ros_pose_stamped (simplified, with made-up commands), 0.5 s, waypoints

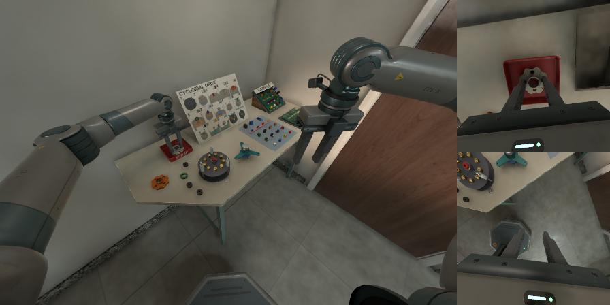R 438 -263 1008, 0 0 -100, 0 -100 0, 50. L 763 237 786, 0 0 -100, 64 -77 0, 46. Base. Camera 137 -6 1347, 71 -5 -70, -7 -100 0
right_pose: {position: {x: 0.4385, y: -0.2632, z: 1.0083}, orientation: {x: -1.000, y: 0.001, z: 0.001, w: 0.000}}
right_gripper: {position: 0.0500}
left_pose: {position: {x: 0.7629, y: 0.2371, z: 0.7857}, orientation: {x: -0.940, y: -0.342, z: 0.001, w: 0.000}}
left_gripper: {position: 0.0458}
base: {forward: 0.0000, left: 0.0000, turn_left: 0.000}

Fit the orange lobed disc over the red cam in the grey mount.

right_pose: {position: {x: 0.4385, y: -0.2632, z: 1.0080}, orientation: {x: -1.000, y: 0.000, z: 0.001, w: 0.000}}
left_pose: {position: {x: 0.7630, y: 0.2370, z: 0.8024}, orientation: {x: -0.939, y: -0.343, z: 0.001, w: 0.002}}
base: {forward: 0.0007, left: -0.0003, turn_left: 0.000}
